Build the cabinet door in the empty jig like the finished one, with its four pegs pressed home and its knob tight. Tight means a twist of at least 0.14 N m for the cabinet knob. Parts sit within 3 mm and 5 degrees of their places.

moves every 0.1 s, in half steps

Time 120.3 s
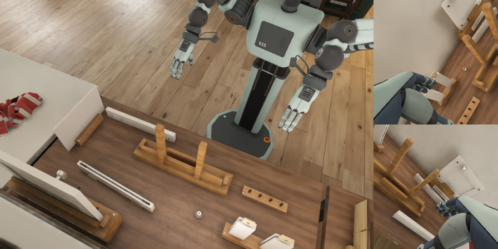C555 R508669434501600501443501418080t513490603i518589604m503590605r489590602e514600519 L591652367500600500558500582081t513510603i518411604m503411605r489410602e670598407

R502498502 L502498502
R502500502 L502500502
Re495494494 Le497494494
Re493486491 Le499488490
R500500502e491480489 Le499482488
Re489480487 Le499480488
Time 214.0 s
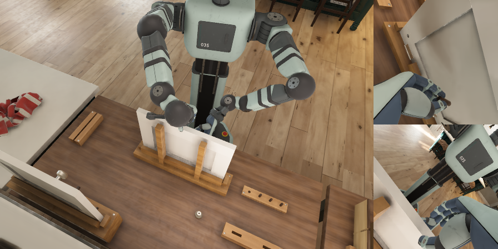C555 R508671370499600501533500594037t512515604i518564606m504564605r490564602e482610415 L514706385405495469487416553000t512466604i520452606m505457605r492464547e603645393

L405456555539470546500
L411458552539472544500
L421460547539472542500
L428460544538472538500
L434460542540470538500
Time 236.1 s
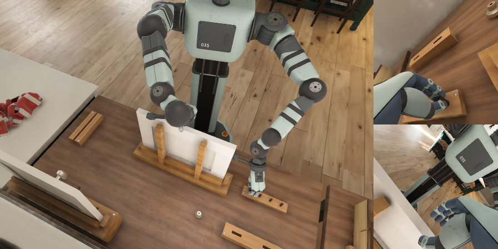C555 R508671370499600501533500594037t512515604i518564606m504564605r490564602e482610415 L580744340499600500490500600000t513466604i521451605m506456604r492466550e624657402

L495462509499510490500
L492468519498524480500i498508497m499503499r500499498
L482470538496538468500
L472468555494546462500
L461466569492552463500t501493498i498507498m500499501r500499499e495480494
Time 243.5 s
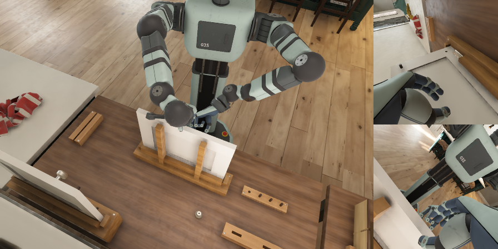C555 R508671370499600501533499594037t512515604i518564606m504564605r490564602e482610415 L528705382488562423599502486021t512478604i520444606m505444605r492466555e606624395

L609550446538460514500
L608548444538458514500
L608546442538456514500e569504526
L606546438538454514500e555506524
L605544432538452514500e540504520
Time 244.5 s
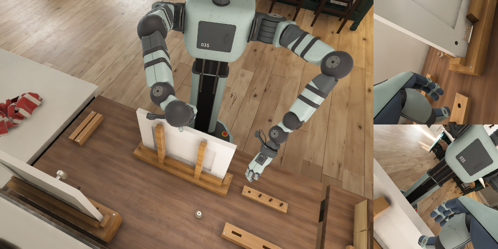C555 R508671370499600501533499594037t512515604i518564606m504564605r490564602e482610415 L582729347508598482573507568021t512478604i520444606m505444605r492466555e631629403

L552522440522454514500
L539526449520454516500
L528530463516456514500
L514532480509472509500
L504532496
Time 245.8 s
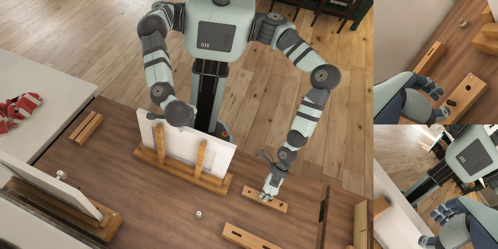C555 R508671370499600501533499594037t512515604i518564606m504564605r490564602e482610415 L591740335499600500542500591021t512478604i520444606m505444605r492466555e626639400

hold
hold
L496506502t500498501i500505500m500504500
L496514504500498500500t500496501i500506500m500505500
L496520504t500496500i500507500m500505500
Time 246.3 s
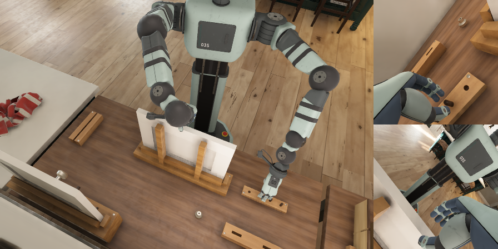C555 R508671370499600501533499594037t512515604i518564606m504564605r490564602e482610415 L591742336499600500541500591015t512475605i520448606m505448605r492466555e625641400

L496520502t500494500i500507500m500506500
L496518502t500494500i500507500m500505500
L498514502t500495500i500507500m500506500
Lt500494499i500505499m500506499
Lt501496499i499503499m500501499
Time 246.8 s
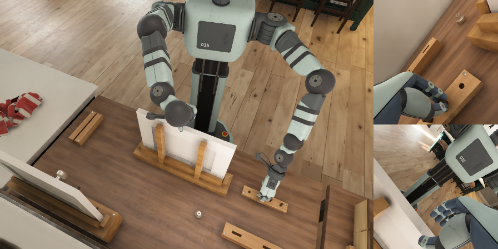C555 R508671370499600501533499594037t512515604i518564606m504564605r490564602e482610415 L590746336499600500541500591003t512470605i521456606m505454606r492466555e623644399

Lt501491497i498504498m500502498r500500499
Lt502486495i498506498m500505497r500500497
Li498507497m499506497
L500498502t501492497i499505498m499505498
Lr500500498
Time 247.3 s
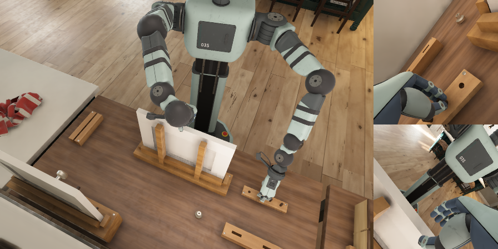C555 R508671370499600501533499594037t512515604i518564606m504564605r490564602e482610415 L590746336499600500541500591000t513468604i520457605m505453605r492466552e624644399

Lm500506497r500500498
Li499503499r500500498
hold
L498496502m500505498r500500498
L498482502
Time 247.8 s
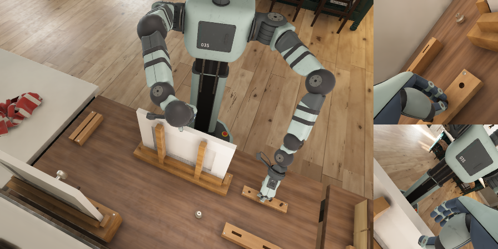C555 R508671370499600501533499594037t512515604i518564606m504564605r490564602e482610415 L590746336499600500541500591001t513468604i520457605m505453605r492466549e624644399

L498466504500498502500
L497460506507490509500t500492497r500499499
L493464511514478519500
L480468522523466528500e521492512
L466472538528456535500t500491497i498504498m500506497r500499499
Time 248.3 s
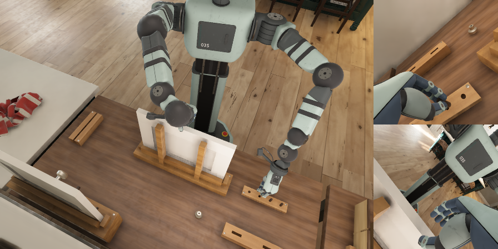C555 R508671370499600501533499594037t512515604i518564606m504564605r490564602e482610415 L587737339482598511523493597001t512468604i520457605m505453605r492465548e628639401

L449476550530452539500
L436482561533452541500
L423488569533454541500m499507497r500499499
L415492572533454541500
L409494570533452541500
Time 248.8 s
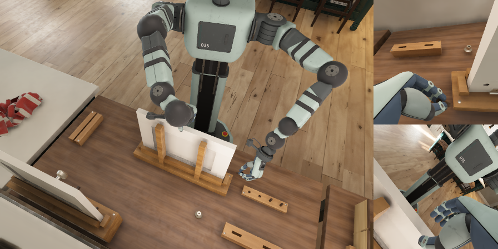C555 R508671370499600501533499594037t512515604i518564606m504564605r490564602e482610415 L570733354445581522491469595000t512468604i519457605m505453605r492464547e634640405

L404498573533452541500
L399498572533452541500
L395498572533454541500e481546494
L393500570533454541500e473556493
L393502570535452540500t501490497m500507496e463558490
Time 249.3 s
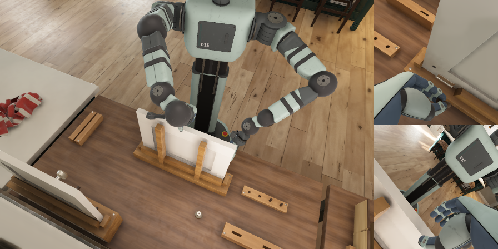C555 R508671370499600501533499594037t512515604i518564606m504564605r490564602e482610415 L539732375411545509472432567000t512468604i519457605m504453605r492464547e630650404

L393502568535452540500e455564491
L393502566533452541500e449572496
L394504564533454541500e440578501
L396506562535454540500t501489496e434580507
L400506559535452540500i499505498e430586518
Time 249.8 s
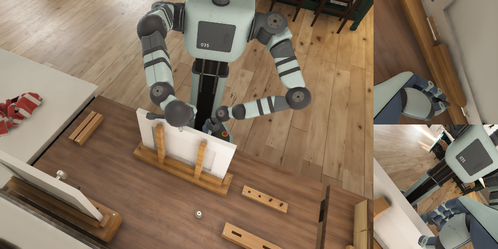C555 R508671370499600501533499594037t512515604i518564606m504564605r490564602e482610415 L511732390404512477481406529000t512468604i519457605m504454605r492464546e616669403

L404508557532452539500e425588531
L409508550532454539500t500489496e422586539
L413508546532454539500
L422508539534454538500
L429506532535452540500
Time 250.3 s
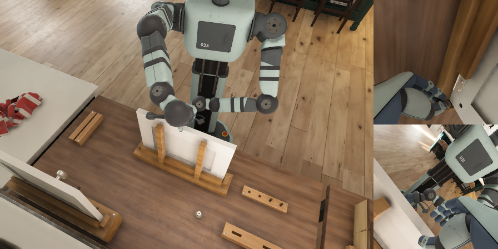C555 R508671370499600501533499594037t512515604i518564606m504564605r490564602e482610415 L489733401422495438511401494000t512468604i520457605m504453605r492464546e596691414

L438508523532452539500
L447506514532454539500
L462502502530458535500
L473500493527462529500
L482500480516478518500
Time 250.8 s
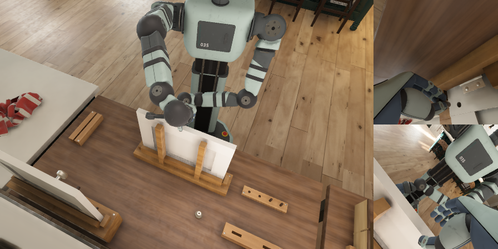C555 R508671370499600501533499594037t512515604i518564606m504564605r490564602e482610415 L478735401453497412546414479000t512468604i520457605m504453605r492464546e579701429

L487498473
L494498481
L497498494500500500500
Lm500508496
hold
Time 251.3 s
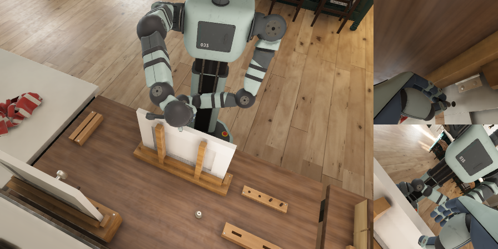C555 R508671370499600501533499594037t512515604i518564606m504564605r490564602e482610414 L477735397454497411547414479000t512468604i520457605m504453605r492464546e577700429

hold
hold
L504500502
hold
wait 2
L500500496
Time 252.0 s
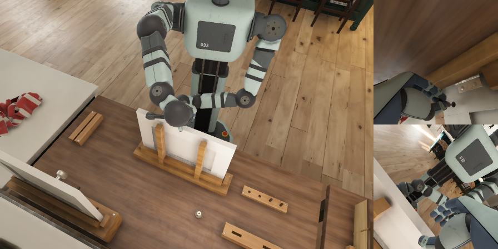C555 R508671370499600501533499594037t512515604i518564606m504564605r490564602e482610415 L477735397454497411547414479000t512468604i520457605m504453605r492464546e577700429

L497502488
L494502487
L497500488
L497498490
L497498492
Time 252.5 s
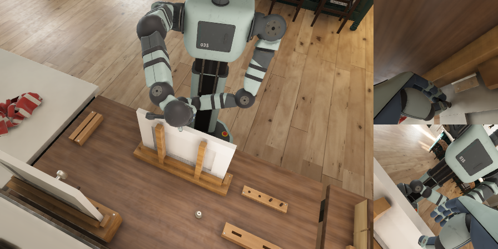C555 R508671370499600501533499594037t512515604i518564606m504564605r490564602e482610415 L476735394454497411547414479000t512468604i520457605m504453605r492464546e576700429

L497498490502500498500
L497498488504500498500
L495498489504498498500
L495498491
L497498494502500500500
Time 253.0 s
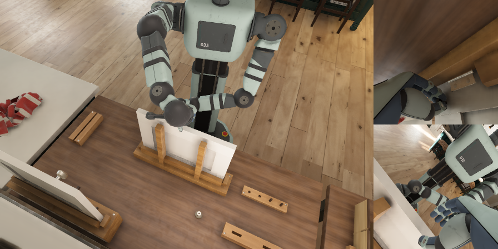C555 R508671370499600501533499594037t512515604i518564606m504564605r490564602e482610415 L475735391454499411546414477000t512468604i520457605m504453605r492464546e575699428

Lt500489496i499503499m501509495
hold
hold
Lt500492497i500502499m499506497
Lt500497499i500501500m499503499
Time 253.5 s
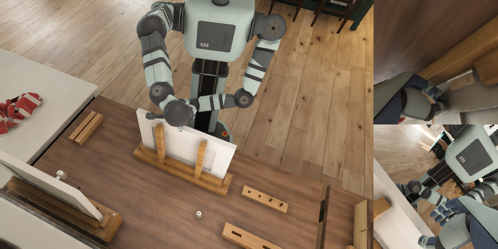C555 R508671370499600501533499594037t512515604i518564606m504564605r490564602e482611415 L474735391454500411546414476000t511468604i520458605m506453605r492464546e575699428

Lt501500500i500499500m499500500
Lt501500500i500498500
Lt501501500i500498500m500499500
Lt500501500i500498501
Lt500503499i500496500m500497499
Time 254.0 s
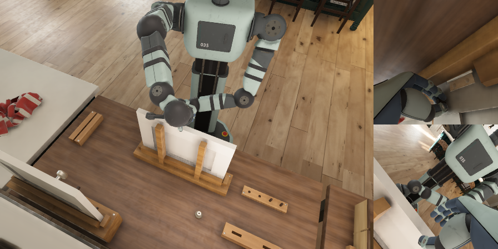C555 R508671370499600501533499594037t512515604i518564606m504564605r490564602e482611414 L474735390454500411546414476004t512470604i520456605m505451606r492464546e575699428

L502498504t500507500i500490500m500493499r500501502
L508498519t501508500i500488500m500491500r500502505
L518498534500502500500t501505500i500491500m500495500r500502506
L529498539498510496500i500496500r500502505
L540498532495522491500r500501504
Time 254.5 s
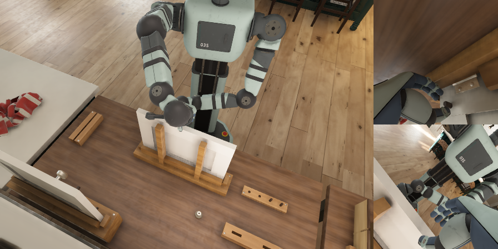C555 R508671370499600501533499594037t512515604i518564606m504564605r490564602e482610415 L477735395453500412545414476021t512478604i520444605m505443605r492466552e579700428

L559500509492532483500r500500503
L577500487489540477500
L593498471487544473500
L604498462485544470500
L616498455484548464500
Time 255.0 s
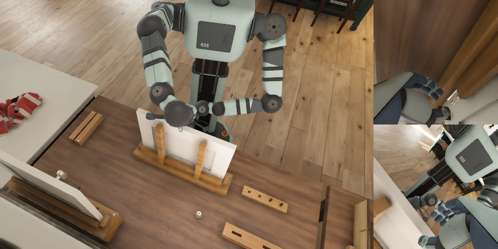C555 R508671370499600501533499594037t512515604i518564606m504564605r490564602e482611414 L498735393425505434515404475022t512478604i520444605m505444605r492466555e604692417

L623498448481550458500e596416457
L627496446481550456500e583412465
L625494444481550454500e567412470
L623492444479550452500e552416476
L620490442479548452500e540422481
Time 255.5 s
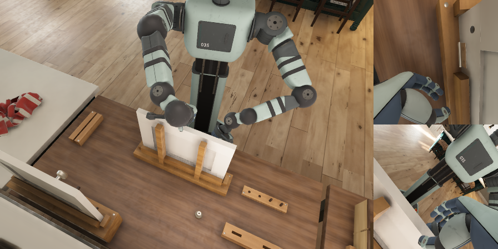C555 R508671370499600501533499594037t512515604i518564606m504564605r490564602e482610415 L530735380410531470469405497022t512478604i520444605m505444605r492466555e625669408

L618490441478546450500e528430485
L614488439478546450500
L610486439478544450500
L610484435478544448500
L607482430480542448500
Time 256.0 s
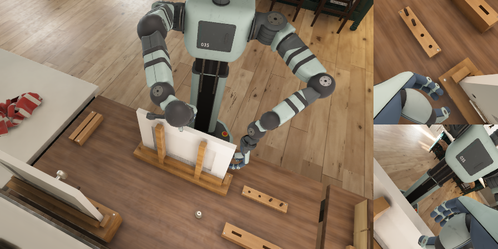C555 R508671370499600501533499594037t512515604i518564606m504564605r490564602e482610415 L561734363425566496437431535022t512478604i520444605m505444605r492466555e631652405

L604482426480542448500e490464487
L602484424482542446500e484472486
L600486420482540444500
L591490417484538443500
L584500420486536443500
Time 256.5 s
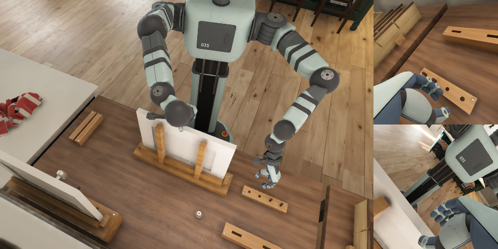C555 R508671370499600501533499594037t512515604i518564606m504564605r490564602e482610415 L590732342466594503433473569022t512478604i520444605m505444605r492466555e627644401

L563514435488530445500
L541528453492524451500
L517536476497514470500
L503534494497506488500
L500522504
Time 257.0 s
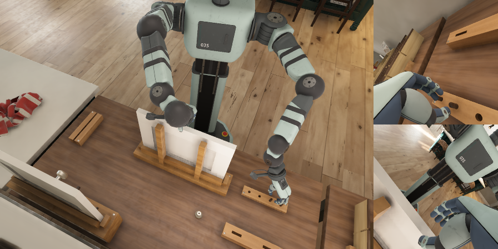C555 R508671370499600501533499594037t512515604i518564606m504564605r490564602e482610415 L601739330499600501442499581022t512478604i520444605m505444605r492466555e615648396

hold
hold
hold
L496498502
hold
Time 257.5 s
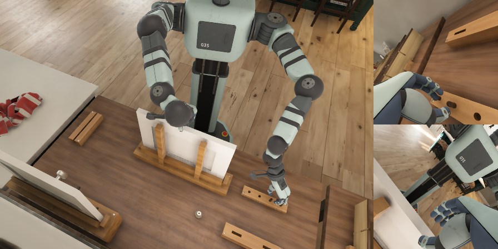C555 R508671370499600501533499594037t512515604i518564606m504564605r490564602e482610415 L601740331499600500442500581022t512478604i520444605m505444605r492466555e615648396

L496502502t500498500i500502500m500503500
L494510505500498500500t500497500i500504500m500504500
L494516505m500504500
L496518504t500497500i500504500m500504500
L498518504i500504500m500504500
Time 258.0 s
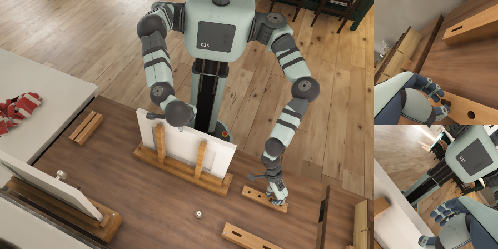C555 R508671370499600501533499594037t512515604i518564606m504564605r490564602e482610415 L600744331499600500441499581013t513474604i520449605m505449605r492466555e613651396

L498516502500500500500t500497500i500504500m500504500
L498510502i500504500m500504500
Lt500497500i500504500m500504500
Li500505500m500504500
L500498502t500497500i500505500
